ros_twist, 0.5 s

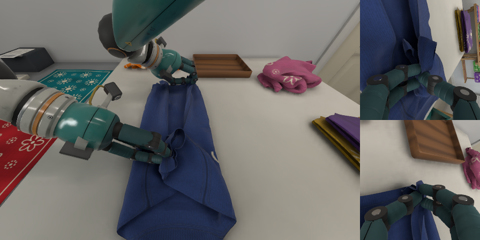R 588 -31 837, 46 -63 -62, -17 -75 64, 0, tips 0 -6 143, 12 7 145, -12 7 146. L 312 31 841, 2 -80 -60, -32 -57 76, 0, tips 0 6 142, 12 -6 145, -12 -7 144. Base. Head 0 45. Camera 189 0 1046, 71 0 -71, 0 -100 0

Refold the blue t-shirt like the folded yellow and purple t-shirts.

right_twist: {linear: {x: 0.000, y: 0.000, z: -0.002}, angular: {x: 0.02, y: -0.02, z: 0.02}}
right_gripper: {position: 0.008}
right_thumb: {thumb_x: 0.000, thumb_y: -0.037, thumb_z: 0.013}
right_index: {index_x: 0.000, index_y: 0.032, index_z: 0.011}
right_middle: {middle_x: 0.000, middle_y: 0.032, middle_z: 0.011}
left_twist: {linear: {x: 0.000, y: 0.004, z: -0.002}, angular: {x: 0.00, y: 0.00, z: 0.00}}
left_gripper: {position: 0.000}
left_thumb: {thumb_x: 0.000, thumb_y: 0.026, thumb_z: 0.012}
left_index: {index_x: 0.000, index_y: -0.024, index_z: 0.008}
left_middle: {middle_x: 0.000, middle_y: -0.021, middle_z: 0.008}
cmd_vel: {linear: {x: 0.000, y: 0.000}, angular: {z: 0.000}}
head: {pan: 0.00, tilt: 0.00}
